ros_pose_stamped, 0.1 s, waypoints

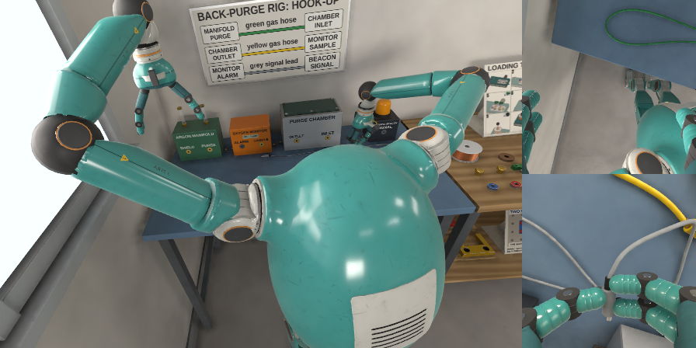R 465 -347 59, 5 0 -100, -18 98 -1, 3, tips 0 -11 129, 12 8 130, -12 10 130. L 280 338 426, 0 0 -100, 0 -100 0, 126, tips 0 75 145, 12 -74 147, -12 -74 147. Base. Camera -389 262 723, 77 -15 -62, -28 -96 -10
right_pose: {position: {x: 0.4652, y: -0.3471, z: 0.0591}, orientation: {x: -0.089, y: 0.996, z: -0.001, w: 0.027}}
right_gripper: {position: 0.0034}
right_thumb: {thumb_x: 0.0000, thumb_y: -0.0113, thumb_z: 0.1287}
right_index: {index_x: 0.0115, index_y: 0.0085, index_z: 0.1299}
right_middle: {middle_x: -0.0115, middle_y: 0.0100, middle_z: 0.1302}
left_pose: {position: {x: 0.2802, y: 0.3384, z: 0.4256}, orientation: {x: 1.000, y: 0.000, z: 0.000, w: 0.001}}
left_gripper: {position: 0.1261}
left_thumb: {thumb_x: 0.0000, thumb_y: 0.0751, thumb_z: 0.1454}
left_index: {index_x: 0.0115, index_y: -0.0741, index_z: 0.1465}
left_middle: {middle_x: -0.0115, middle_y: -0.0741, middle_z: 0.1465}
base: {forward: 0.0000, left: 0.0000, turn_left: 0.000}

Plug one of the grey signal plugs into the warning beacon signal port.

right_pose: {position: {x: 0.4444, y: -0.4556, z: 0.0591}, orientation: {x: 0.062, y: 0.998, z: -0.007, w: 0.025}}
right_gripper: {position: 0.0000}
right_thumb: {thumb_x: 0.0000, thumb_y: 0.0050, thumb_z: 0.1173}
right_index: {index_x: 0.0115, index_y: -0.0047, index_z: 0.1217}
right_middle: {middle_x: -0.0115, middle_y: -0.0059, middle_z: 0.1209}
left_pose: {position: {x: 0.2803, y: 0.3385, z: 0.4254}, orientation: {x: 1.000, y: 0.000, z: 0.000, w: 0.000}}
base: {forward: -0.0002, left: 0.0000, turn_left: 0.000}
